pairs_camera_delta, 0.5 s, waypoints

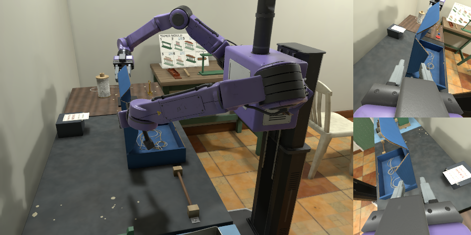R -256 -185 1330, 2 88 -48, -100 3 0, 42. L -158 5 924, -35 6 93, 91 -20 36, 42. Base. Camera 626, 0 -91 -42

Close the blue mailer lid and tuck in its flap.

R: position x=-10 y=+13 z=-38 rotation rx=+3.2 ry=-10.4 rz=-4.7 grip=+1 | L: position x=-25 y=-16 z=+27 rotation rx=+1.3 ry=+10.8 rz=+5.1 | base forward=+0 left=+0 turn_left=+0.0
